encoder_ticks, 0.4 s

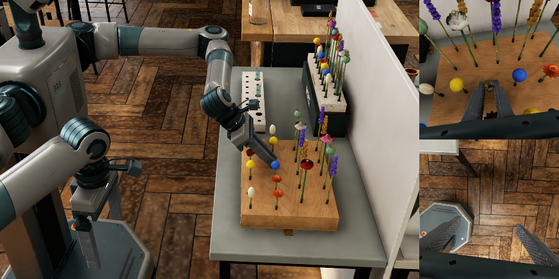R joints 103 83 -82 133 -74 104 -127, 378 -424 187, 0 0 -100, 0 -100 0, 128. L joints 86 21 -94 105 44 -87 92, 714 44 73, 64 6 -76, 9 -100 0, 20. Torso joints 582. Base. Camera 715 -1048 926, -14 80 -58, 99 16 -1
3222,2991,1119,3565,1207,3234,600,128,3024,2284,982,3245,2551,1058,3100,20,582,0,0,2048

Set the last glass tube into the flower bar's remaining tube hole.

3222,2991,1118,3565,1207,3233,600,128,3035,2284,990,3248,2565,1049,3094,16,582,0,0,2048
